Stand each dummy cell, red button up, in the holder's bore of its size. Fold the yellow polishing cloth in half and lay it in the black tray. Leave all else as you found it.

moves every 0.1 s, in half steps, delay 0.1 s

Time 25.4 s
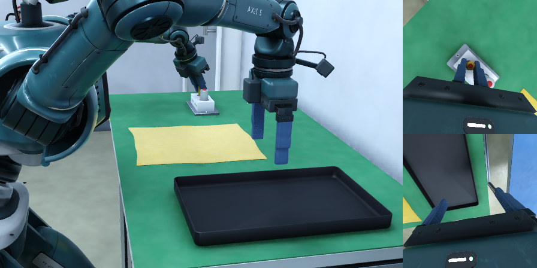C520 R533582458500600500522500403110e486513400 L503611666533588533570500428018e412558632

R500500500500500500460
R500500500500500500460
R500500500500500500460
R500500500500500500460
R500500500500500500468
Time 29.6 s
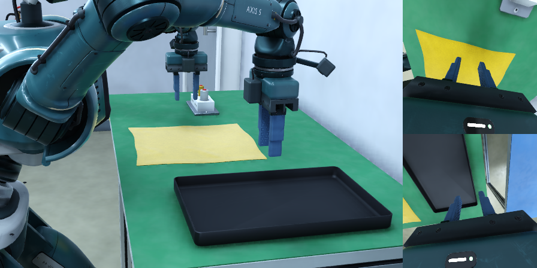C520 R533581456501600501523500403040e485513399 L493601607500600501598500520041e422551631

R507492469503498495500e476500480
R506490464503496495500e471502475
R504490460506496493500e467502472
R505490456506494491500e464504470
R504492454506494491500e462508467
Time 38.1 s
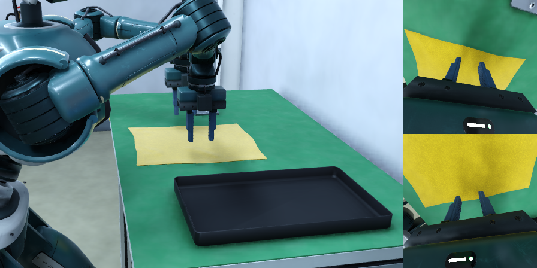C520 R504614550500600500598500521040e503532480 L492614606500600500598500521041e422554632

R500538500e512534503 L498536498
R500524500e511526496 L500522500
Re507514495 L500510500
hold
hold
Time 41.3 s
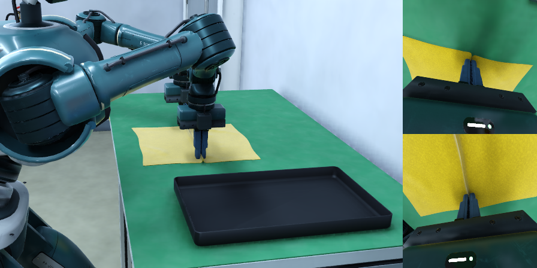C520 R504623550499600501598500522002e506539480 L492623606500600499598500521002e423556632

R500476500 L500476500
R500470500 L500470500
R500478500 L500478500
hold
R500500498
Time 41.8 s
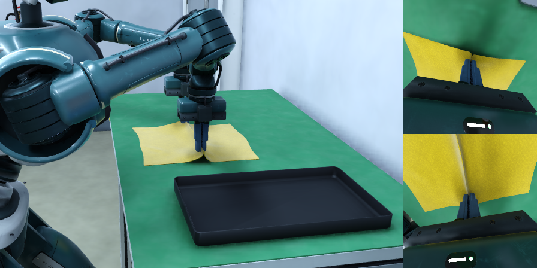C520 R504618550500600500598500522002e506537479 L492618606500600499598500521002e422555632

hold
R500496500 L500496502
R500476500500500498500 L500478502
R500452500501500496500e491468494 L500452500500500498500
R500426500e486454489 L500426500499500496500
R498408500501500496500 L500406500
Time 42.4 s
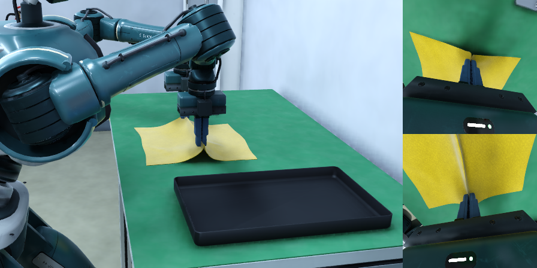C520 R504613550501600501598499522002e505534478 L492613606501600499598500521002e421554632

R498398500503500497500 L500398500498500498500
R501398496 L500398498e505472497
R510406490500496498500 L501406488498494498500
R522418482501488496500e491466474 L501418476498488498500
R536440475501478496500e500478469 L496440462498478500500
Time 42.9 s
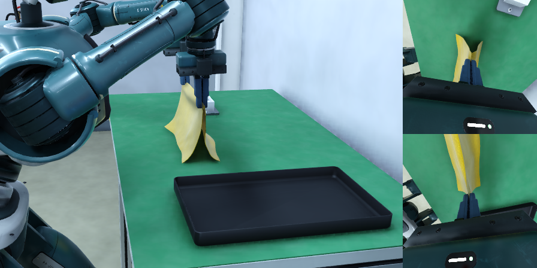C520 R505588549504600503597496523002e502522474 L492587605504600497597497523002e421549631

R549456470501468496500e509490467 L490458451496468499500
R558470467499464496500 L490472441497464497500
R561474466499462496500 L492476435497462497500
R561480466499462496500 L495480429494462499500
R560486468499464496500 L497486428494462499500
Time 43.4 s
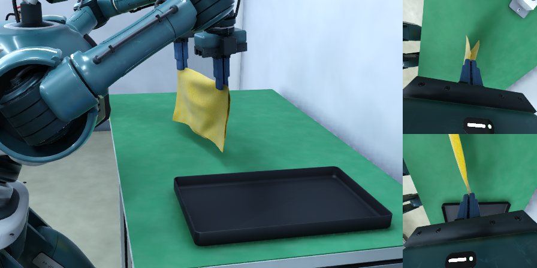C520 R517576542506600504587492548002e504520465 L490576592507600497588496548002e425543630

R557492471497464493500 L497492428494464499500
R555496473497464493500 L498498426494462499500e528468485
R552498476497464493500 L498502424494462499500
R552502476499462494500e510510484 L502504423494462499500
R550504478499462494500e510510484 L505504421494464499500
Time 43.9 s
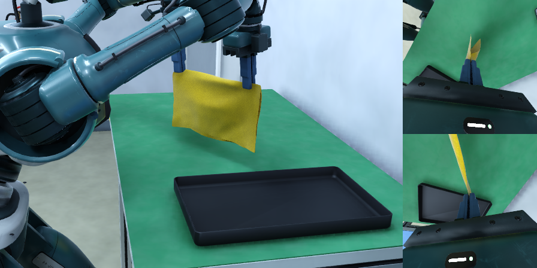C520 R532574535509599506567490574002e508524459 L490574573510599495567497574002e433536626

R547504479497464493500e509512488 L505504419494464499500
R545504481497464493500e508510491 L507504418494462499500
R545504481497464493500 L510506416492462500500
R543502483497464493500 L512506415492462500500
R538504484497464493500 L514506415492464500500e553458446
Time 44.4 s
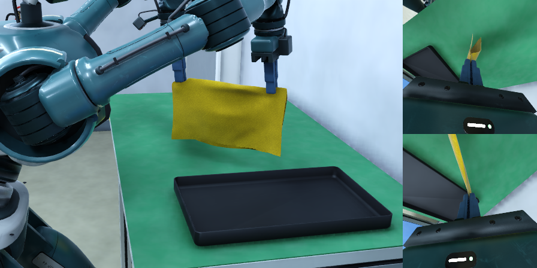C520 R544575530512599508538488592002e510527456 L492575551513599494539501592002e446526618

R536504485495462493500 L517504414492464498500
R536504485495464493500 L520504414492462498500
R534502487495464493500 L523506413492462500500
R530502486498464491500 L525506413492464500500
R526504485498464491500 L527504414492466500500
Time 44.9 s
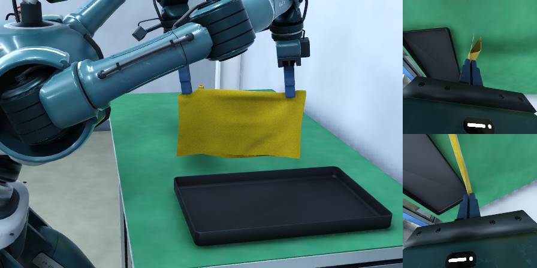C520 R553576526514599509505490599002e512530454 L497576529515599493506507600002e460516602

R523504487496466491500 L527504420492466500500e535474424
R519502490497474493500 L522504435494472499500
R511500494499482494500 L516502454494482499500
R507500497 L507500477496492499500
hold
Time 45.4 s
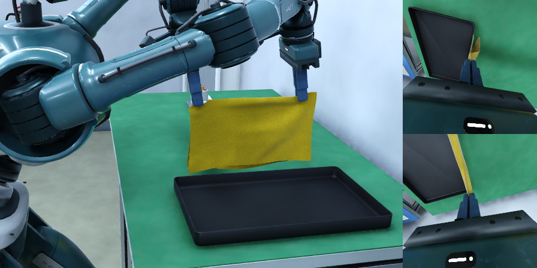C520 R559577523517598511479493597002e513532451 L503577511518598492481512597002e468510585

L500500500
hold
hold
hold
R500500502500500500500
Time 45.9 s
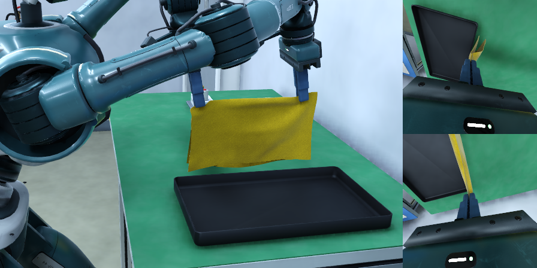C520 R559577523518598511478493597002e513532451 L504577510519598491479513597002e468510584

hold
hold
hold
hold
hold
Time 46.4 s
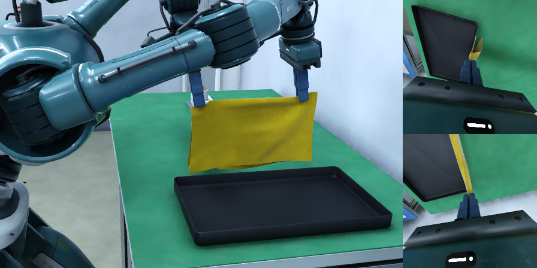C520 R559577523517598511477493597002e513532451 L504577510519598491479513597002e468510584

hold
hold
hold
hold
hold
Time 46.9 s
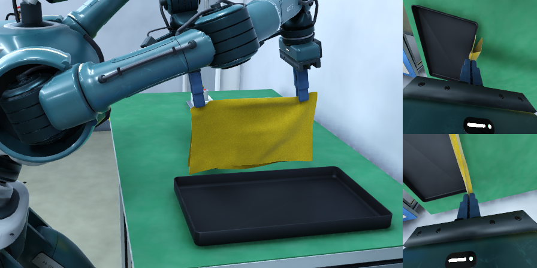C520 R559577523517598511477493597002e513532451 L504577510519598491479513597002e468510584

hold
hold
hold
hold
hold
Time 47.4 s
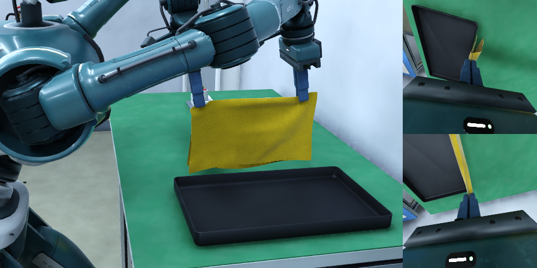C520 R559577523517598511477493597002e513532451 L504577510519598491479513597002e468510584

hold
hold
R500502498 L500502498
R506512483 L504512482
R510526465498502498500e505504468 L508526465498500502500
R512538452e505508456 L511538451
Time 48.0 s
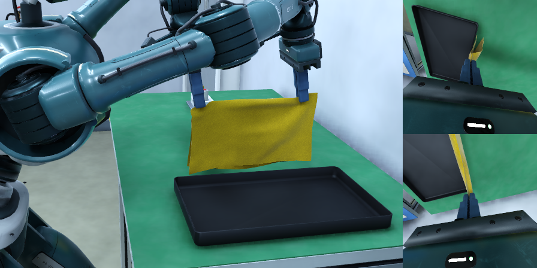C520 R559578521518598511477493597002e514532450 L504578509519598491479513597002e469511583

R513544448e505512448 L512546445
R514552444498500500500 L511552441498502502500
R515556440 L511554441
R515556442 L510556443498500502500
R515556442498502498500 L511556441498500502500
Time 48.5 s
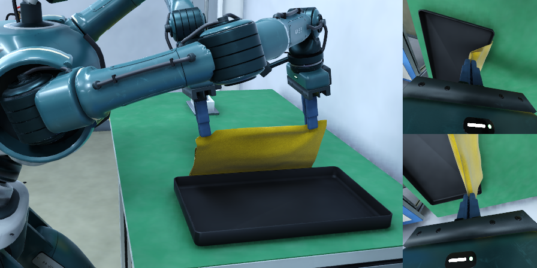C520 R562590508518598509477495597002e515536437 L507590495518598490479514597002e478514569

R514556444 L511556441498502502500
R515558442498502498500e497520456 L511558441498502502500
R515556442498500498500e495518458 L511556441496502501500
R515554442 L511556441
R515554442498502500500 L511556441498502502500
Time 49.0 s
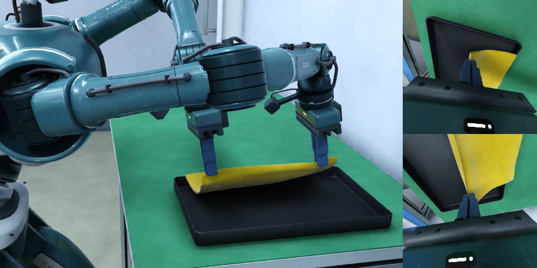C520 R566604492519598508477497597002e515543425 L511604480517598488479515597002e485523554

R514554444498502498500 L510554443497502503500
R512548452498502498500 L509548449
R510538461 L505538456
R509532467498500498500 L504532464
R508526473498500498500 L504528470496500501500
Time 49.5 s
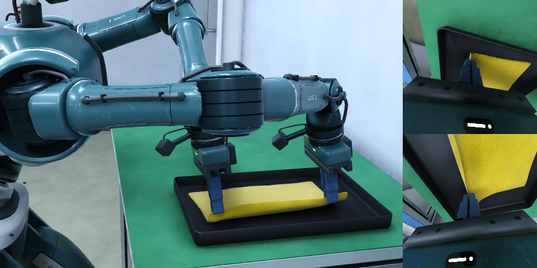C520 R568617479519598506478498598002e514549417 L514617467516598487479516596002e488533540

R505516485 L502518482e506522491
L499508494e506516499
hold
hold
R504500501500502498516 L496504499502504502516
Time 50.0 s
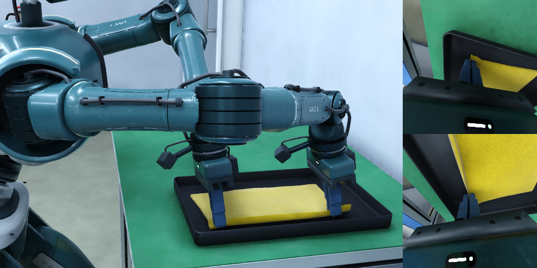C520 R569620475520598505478499597002e513551414 L514620463516598486479518596002e489538538

R506498499
R504492493 L502496490
R503482484 L505486485
R503462484e492476490 L505468485
R499446494500500500540 L503446495500500500540
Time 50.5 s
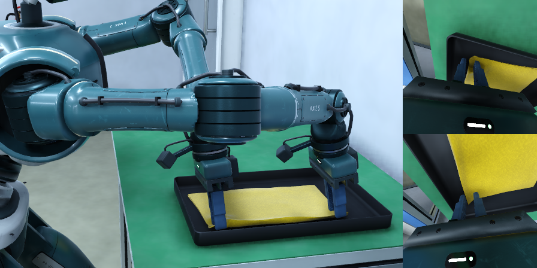C520 R570619473521598505478499598018e513550413 L514619461514598486480517597018e489538536

R491428512500500500540 L497428512500500500540
R484418527500500500540 L490416528500500500540
R479412540500500500534 L481412543500500500534
R473414549 L476416552
R473420551e499456533 L476422554
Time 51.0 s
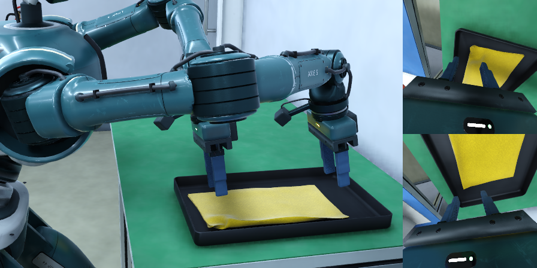C520 R568600477521598505478499598054e511542414 L512601465514598486480517597054e486528543

R475428548 L479428551
R482444535 L482444537
R487462524 L489462524
R494482511 L495482513
hold
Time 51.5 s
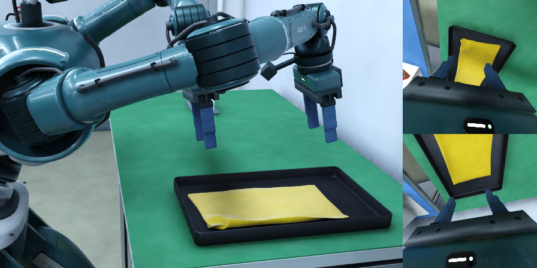C520 R562584488521598505478500598070e511533421 L507584476515598486480517596070e482518556

L500500500
R500500500
hold
hold
hold
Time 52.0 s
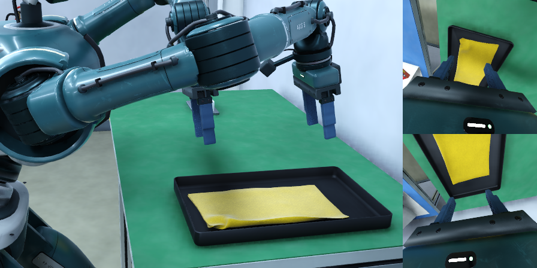C520 R562583488521598505479499598070e511533422 L507583477514598486480517597070e482518556

hold
hold
hold
hold
hold
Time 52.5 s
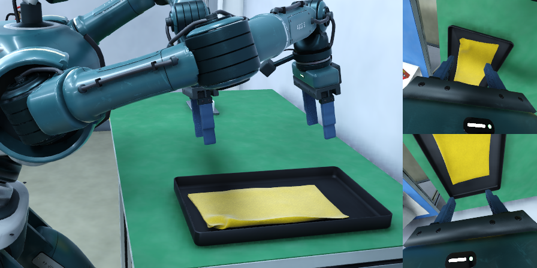C520 R562583488521598505479499598070e511533422 L507583477514598486480517597070e482518556

done
